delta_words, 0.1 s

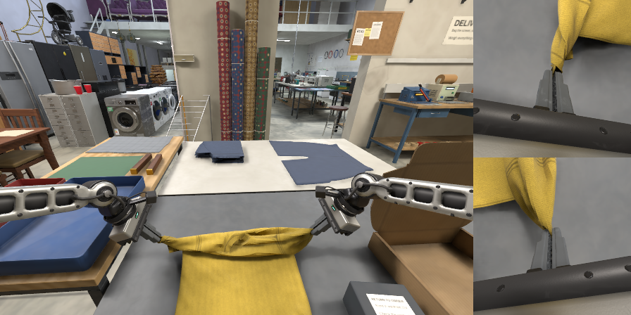R 241 443 423, -41 89 19, -5 -23 97, 3. L -238 443 396, 38 90 22, 5 22 -97, 2. Base. Head -3 25. Camera 515, 0 42 91, 100 0 0

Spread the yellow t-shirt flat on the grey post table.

R left 1 down 17 away 12 tipaway 1 close 3 L left 1 down 16 away 12 tipaway 1 tipleft 1 open 1 B500500500
